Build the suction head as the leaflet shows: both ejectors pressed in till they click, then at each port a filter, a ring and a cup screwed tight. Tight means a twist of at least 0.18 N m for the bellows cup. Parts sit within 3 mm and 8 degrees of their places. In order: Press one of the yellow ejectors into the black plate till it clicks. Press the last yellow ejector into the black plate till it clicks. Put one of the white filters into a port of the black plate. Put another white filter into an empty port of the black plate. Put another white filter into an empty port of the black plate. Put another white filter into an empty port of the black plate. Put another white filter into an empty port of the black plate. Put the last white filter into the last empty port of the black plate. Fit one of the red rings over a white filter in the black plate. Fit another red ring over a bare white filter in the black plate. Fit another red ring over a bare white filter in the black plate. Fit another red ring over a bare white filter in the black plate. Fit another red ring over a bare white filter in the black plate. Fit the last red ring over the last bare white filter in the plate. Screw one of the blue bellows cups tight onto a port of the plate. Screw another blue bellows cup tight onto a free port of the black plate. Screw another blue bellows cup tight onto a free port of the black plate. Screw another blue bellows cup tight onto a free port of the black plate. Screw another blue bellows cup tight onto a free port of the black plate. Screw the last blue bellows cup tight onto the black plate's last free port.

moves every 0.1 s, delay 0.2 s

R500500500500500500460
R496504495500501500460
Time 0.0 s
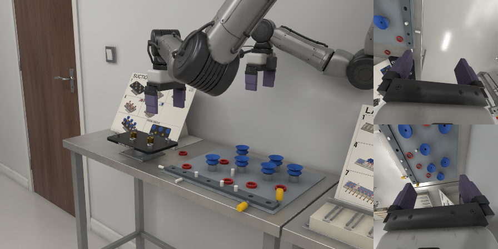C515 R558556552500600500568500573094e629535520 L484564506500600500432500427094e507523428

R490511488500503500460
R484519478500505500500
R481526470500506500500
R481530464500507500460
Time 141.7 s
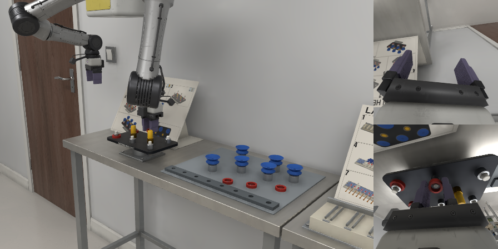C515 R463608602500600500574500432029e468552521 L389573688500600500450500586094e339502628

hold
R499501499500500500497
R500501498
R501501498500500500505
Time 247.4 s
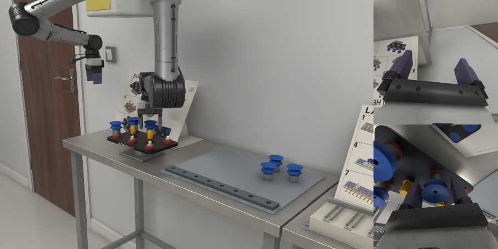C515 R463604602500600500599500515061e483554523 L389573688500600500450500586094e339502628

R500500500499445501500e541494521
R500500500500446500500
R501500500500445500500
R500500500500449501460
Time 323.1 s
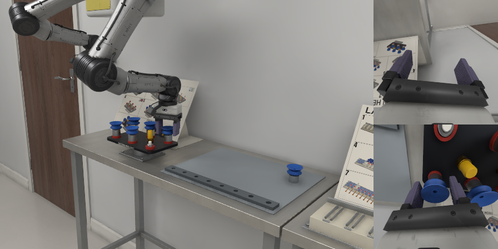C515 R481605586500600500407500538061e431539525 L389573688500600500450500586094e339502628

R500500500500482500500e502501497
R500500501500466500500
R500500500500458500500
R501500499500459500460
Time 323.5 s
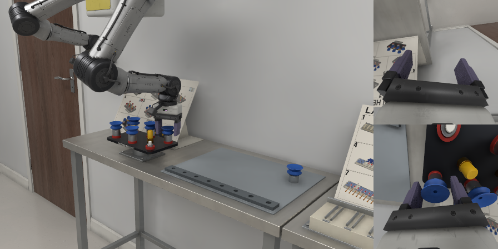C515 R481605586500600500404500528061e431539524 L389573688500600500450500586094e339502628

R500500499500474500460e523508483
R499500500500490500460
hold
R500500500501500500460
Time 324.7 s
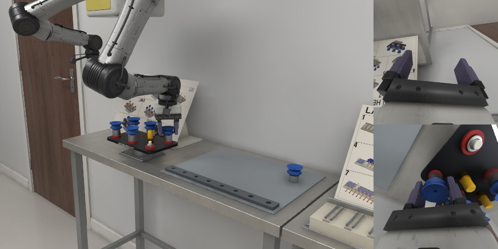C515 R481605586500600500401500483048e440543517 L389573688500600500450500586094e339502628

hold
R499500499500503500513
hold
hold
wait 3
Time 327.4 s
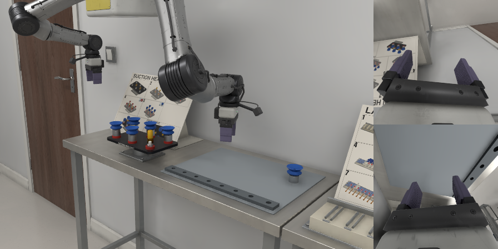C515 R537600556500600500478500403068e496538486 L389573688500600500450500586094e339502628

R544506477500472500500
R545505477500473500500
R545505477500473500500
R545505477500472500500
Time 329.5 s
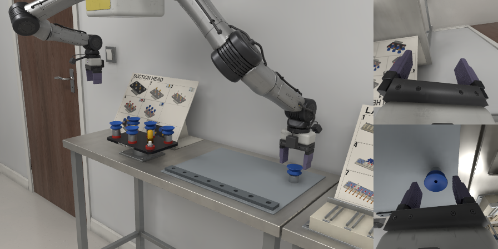C515 R586615529499600500574501432068e529525488 L389573688500600500450500586094e339502628

R501510500500499499460
R501505500500500500460
R500502500
hold
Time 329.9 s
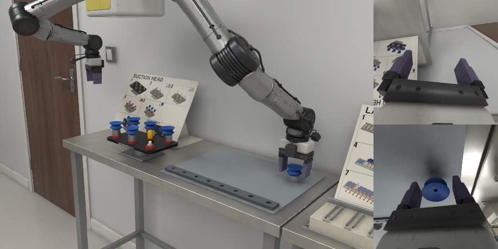C515 R586621529500600500574500433068e529528492 L389573688500600500450500586094e339502628

hold
hold
R500500500500500500460
R500500500500500500460
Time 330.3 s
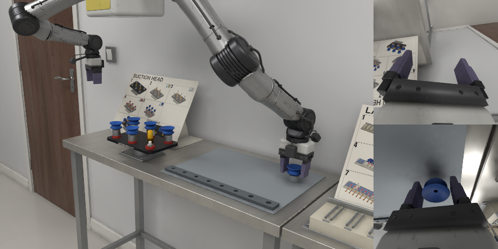C515 R586621529500600500574500433054e529528492 L389573688500600500450500586094e339502628

R500500500500500500490
R500500500500500500490
R500500500500500500490
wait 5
R495490501500496500500
R487480504500491500500
R474481507500480500500
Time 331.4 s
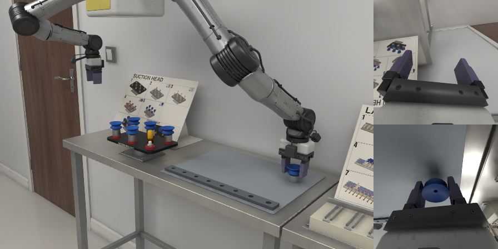C515 R585621529500600500574500433049e529528492 L389573688500600500450500586094e339502628

R461488511500469500500
R454491514500464500500
R454491514500463500500
R455492514500463501500
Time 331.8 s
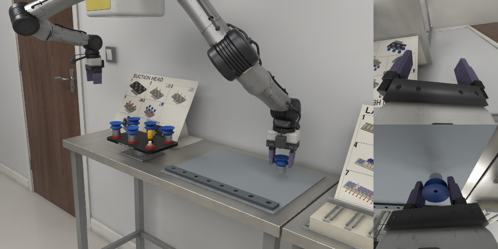C515 R573614533501600500593499462049e527523484 L389573688500600500450500586094e339502628

R454492514500463501500
R453492514500463500500
R453492514500463500500
R453492514500463501500
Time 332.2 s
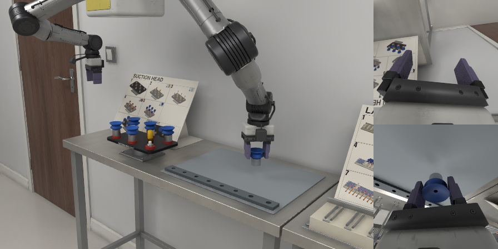C515 R554610539500600500599500516049e525519478 L389573688500600500450500586094e339502628

R454491515500463501500
R454491514500463500500
R454492514500463500500
R454492514500463500500
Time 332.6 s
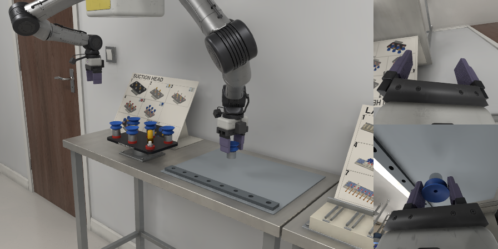C515 R534606546500600500576500565049e524518476 L389573688500600500450500586094e339502629

R454491515500463500500
R454491515500464501500
R454492514500464501500
R453492514500463500500
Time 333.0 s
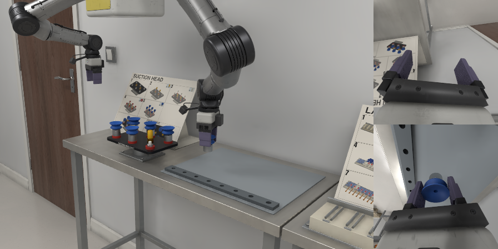C515 R515603552501600500531500595049e523521478 L389573688500600500450500586094e339502628

R453492514500463500500
R454492514500463500500
R454491514500463500500
R453491514500463500500
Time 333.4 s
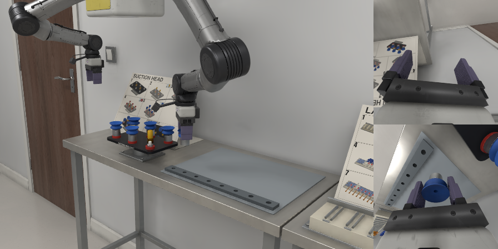C515 R495599558500600500477500597049e522527484 L389573688500600500450500586094e339502628

R454492514499464501500
R457493513499465501500
R462496512500469500500
R473503508500478500500
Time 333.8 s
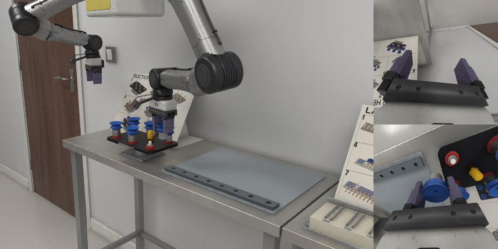C515 R476596565500600500430500572049e519536495 L389573688500600500450500586094e339502628

R484509505500488500500
R494510502
R498507500
R500503499500500501500
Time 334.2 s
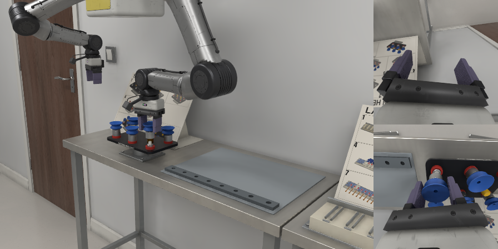C515 R466597568501600500413501550049e517541504 L389573688500600500450500586094e339502628

hold
hold
hold
R500507501
R500514502
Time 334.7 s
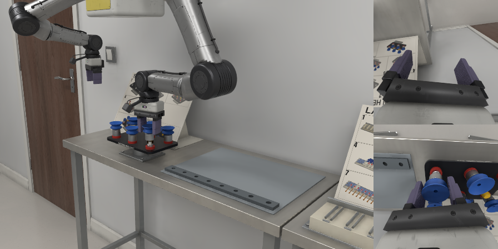C515 R466599568500600500413500549049e516542505 L389573688500600500450500586094e339502628

R500514502
R500509501500504500500
R500504500500525500500
R499502500500547500500
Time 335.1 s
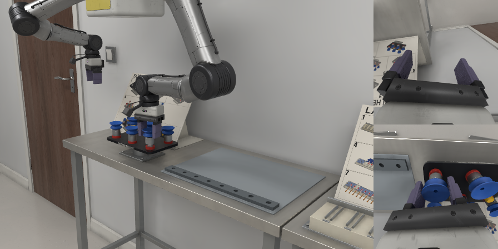C515 R466603568500600500413500549049e516542506 L389573688500600500450500586094e339502628

R499502500500558500500
R499502500500560500500
R499502500500561500500
R499502501500561500500
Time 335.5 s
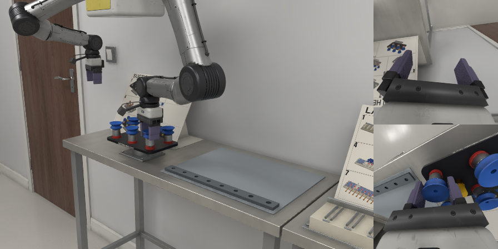C515 R466604568500600500452500588049e507543499 L389573688500600500450500586094e339502628

R499502501500560500500
R499502501500560500500
R499502501500561500500
R499501501500561500500
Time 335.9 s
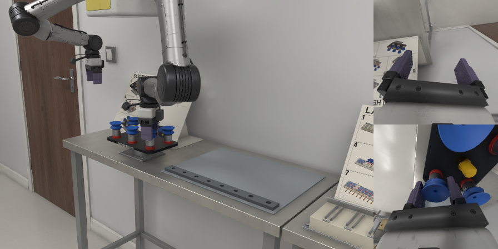C515 R466604568500600500537500593049e490543492 L389573688500600500450500586094e339502628

R499501501500561500500
R499501502500561500500
R500501502500561500500
R500501502500560500500
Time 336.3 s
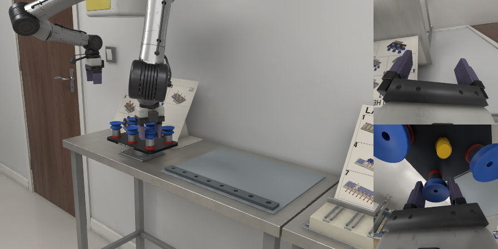C515 R466604568500600500595500532049e471541489 L389573688500600500450500586094e339502628

R500501502500560500500
R500501502500561500500
R500501502500561500500
R501501501500561500500
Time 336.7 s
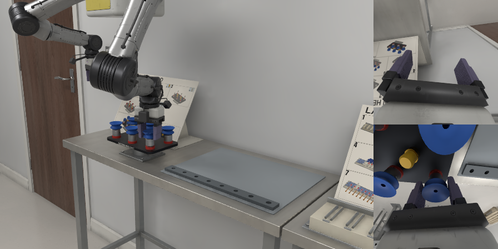C515 R466604568500600500585500448049e448536492 L389573688500600500450500586094e339502628

R501501501500561500500
R501501501500561500500
R501501501500561500500e460481541
R501501500500556500512e476488527
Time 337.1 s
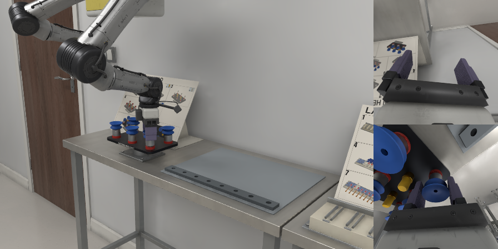C515 R466604568500600500514500401049e425528504 L389573688500600500450500586094e339502628

R501501500500536500500e491495512
hold
R500501500500503500500
hold
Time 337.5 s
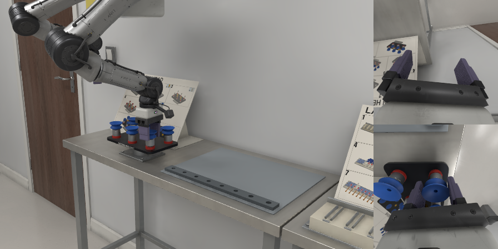C515 R466604568500600500444500417049e414523516 L389573688500600500450500586094e339502628

hold
hold
hold
R501501500500477500500
R501501500500453500500
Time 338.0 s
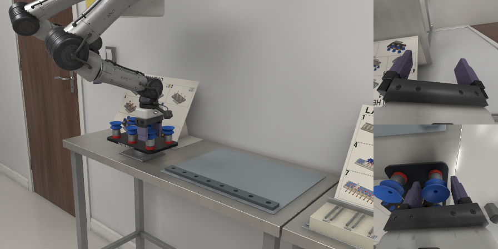C515 R466604568500600500442500419061e414522516 L389573688500600500450500586094e339502628

R502501498500443499500e547522456
R500500500500443500500
R500500500500443500500
R500500500500443500500
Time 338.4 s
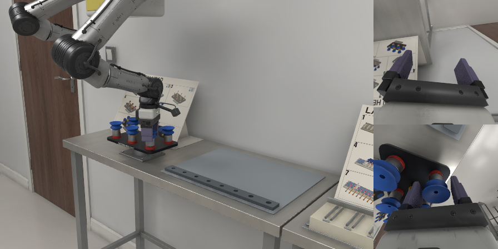C515 R466604568500600500491500400061e425528504 L389573688500600500450500586094e339502628

R500500499500442501500
R500500500500443501500
R501500500500443500500e557513489
R500501500500443500500
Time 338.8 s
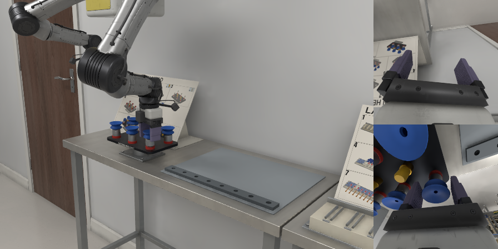C515 R466604568500600500569500427061e446536492 L389573688500600500450500586094e339502629

R500501500500443501500
R500500501500443501500
R500500501500443500500
R500500500500443500500
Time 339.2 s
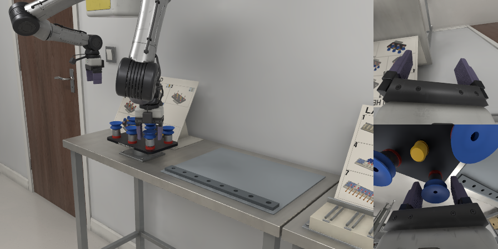C515 R466605568500600500600500502061e469540489 L389573688500600500450500586094e339502628

R500500500500443500500
R501500500500447500460
R501500500499466501460
R499500500499488501460
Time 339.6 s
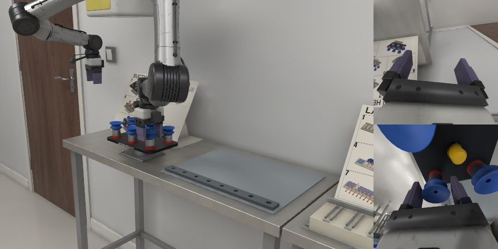C515 R466604568501600500565499576061e488542491 L389573688500600500450500586094e339502628

hold
R499500500501500500460
R500500501500500500490
R500500501500504500490
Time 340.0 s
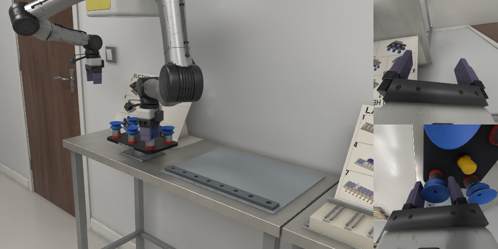C515 R466604568500600500540500592051e494543493 L389573688500600500450500586094e339502628

R500500501501525500490
R500500501501547500500
R500500501500558500500
R500500501500560499500
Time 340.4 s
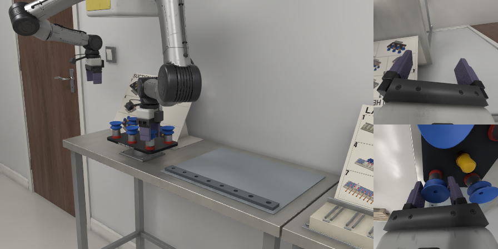C515 R466604568500600500552500585050e491543492 L389573688500600500450500586094e339502628

R500500501500561499500
R500500501500561500500
R501500501500561499500
R501500501500560499500
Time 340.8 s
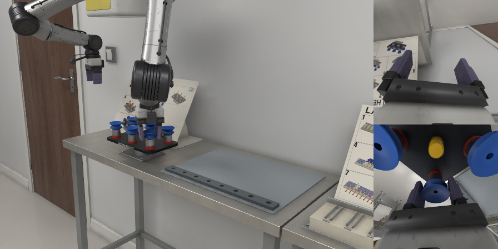C515 R466605568500600500599500516050e472541489 L389573688500600500450500586094e339502628

R501500501500560499500
R501500501500560499500
R501500501500560500500e446485521
R501500501500560500500
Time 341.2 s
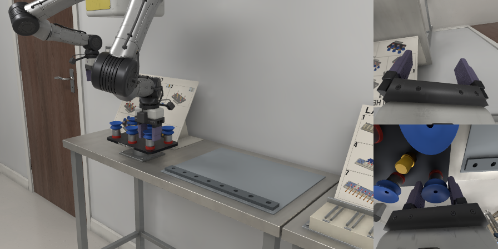C515 R466605568500600500575500434050e449536491 L389573688500600500450500586094e339502628

R501500501499561500500
R502500501500561500500e450480540
R502500500500560500500e458480542
R501500500499560500500e472485532
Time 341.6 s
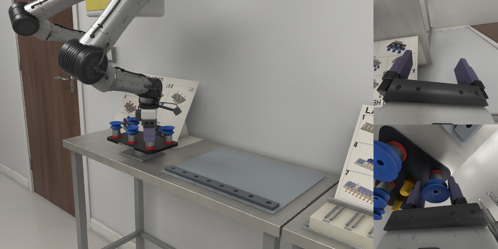C515 R466605568500600500496500400050e426529503 L389573688500600500450500586094e339502628

R501500500499560500500e489494515
R501500499500559500500e498500503
R501500499500560500500e499500502
R501500499500560500500e499500502
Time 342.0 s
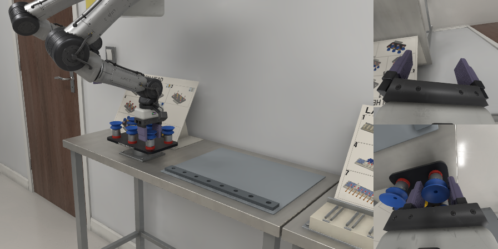C515 R466605569500600500420500440050e414523516 L389573688500600500450500586094e339502628

R501500499500560500500e501500500
R500500499500556500510e500500501
R500500499500536500500e499499501
hold
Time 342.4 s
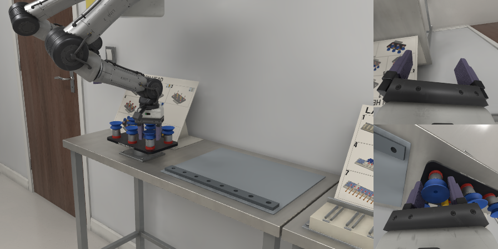C515 R466605569500600500403500523050e414523517 L389573688500600500450500586094e339502628

R500500499500502500500
hold
hold
hold
